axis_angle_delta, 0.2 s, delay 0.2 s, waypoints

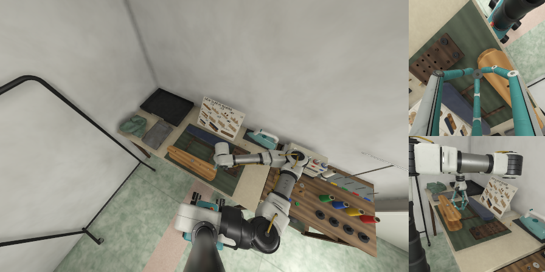R 373 -16 982, 0 0 -100, -12 99 0, 21, tips 0 -16 198, 16 9 199, -15 9 199. Base. Camera 42 7 1991, 48 12 -87, 23 -97 0

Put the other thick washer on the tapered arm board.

position: -2.8 7.0 -2.9; rotation: 0.05 0.04 1.00 6.0; gripper: 0.8; thumb: 0.0 0.8 -0.3; index: -1.4 -0.9 -0.6; middle: 1.3 -0.6 -0.4
base: 0.0 0.0 0.0
